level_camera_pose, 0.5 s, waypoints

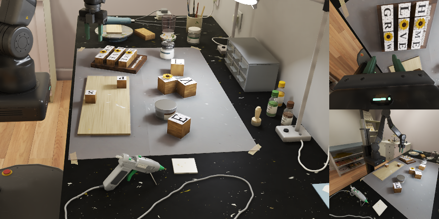R -275 629 1710, 0 100 0, 97 0 -24, 46. Base. Camera 764, 2 49 87, 100 -5 0
R431657677500600500597500476046 B500500500

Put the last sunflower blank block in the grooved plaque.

R430656676500600500597500476046
